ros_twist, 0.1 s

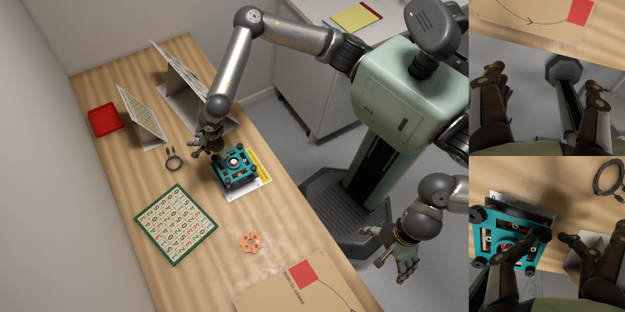R 579 -336 121, 1 -5 -100, 26 -96 5, 36, tips 0 -28 145, 23 103 129, 0 26 146, -23 103 129. L 440 282 276, 0 0 -100, 0 -100 0, 126, tips 0 76 145, 23 -74 147, 0 -74 147, -23 -74 147. Base. Camera 887 263 1222, -29 -43 -86, -80 60 -4

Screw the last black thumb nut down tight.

right_twist: {linear: {x: -0.001, y: 0.003, z: -0.004}, angular: {x: 0.00, y: 0.02, z: 0.35}}
right_gripper: {position: 0.036}
right_thumb: {thumb_x: 0.000, thumb_y: 0.000, thumb_z: 0.000}
right_index: {index_x: 0.000, index_y: 0.000, index_z: 0.000}
right_middle: {middle_x: 0.000, middle_y: 0.000, middle_z: 0.000}
right_ring: {ring_x: 0.000, ring_y: 0.000, ring_z: 0.000}
left_twist: {linear: {x: 0.000, y: 0.000, z: 0.000}, angular: {x: 0.00, y: 0.00, z: 0.00}}
left_gripper: {position: 0.126}
left_thumb: {thumb_x: 0.000, thumb_y: 0.000, thumb_z: 0.000}
left_index: {index_x: 0.000, index_y: 0.000, index_z: 0.000}
left_middle: {middle_x: 0.000, middle_y: 0.000, middle_z: 0.000}
left_ring: {ring_x: 0.000, ring_y: 0.000, ring_z: 0.000}
cmd_vel: {linear: {x: 0.000, y: 0.000}, angular: {z: 0.00}}
